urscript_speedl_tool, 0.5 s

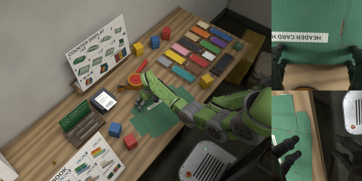R 335 1211 616, -21 94 27, 59 34 -73, 70, tips 18 -43 147, 18 43 146, -18 43 146, -18 -43 146. L 59 1259 734, -1 100 1, -81 0 -59, 126, tips 18 75 146, 18 -75 146, -18 -75 146, -18 75 146. Base. Camera 1272, -1 84 55, 100 1 0

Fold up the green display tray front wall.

speedl(in_tool([0.001, 0.000, 0.000, 0.00, 0.00, 0.00]), a=5) # right
rq_move(112) # right
set_thumb([0.000, 0.000, 0.000]) # right
set_index([0.000, 0.000, 0.000]) # right
set_middle([0.000, 0.000, 0.000]) # right
set_ring([0.000, 0.000, 0.000]) # right
speedl(in_tool([0.102, -0.023, -0.001, 0.00, 0.01, -0.17]), a=5) # left
rq_move(12) # left
set_thumb([-0.001, -0.002, 0.001]) # left
set_index([0.000, 0.000, 0.000]) # left
set_middle([0.000, 0.002, 0.001]) # left
set_ring([0.000, 0.000, 0.000]) # left
set_base([0.000, 0.000, 0.000])
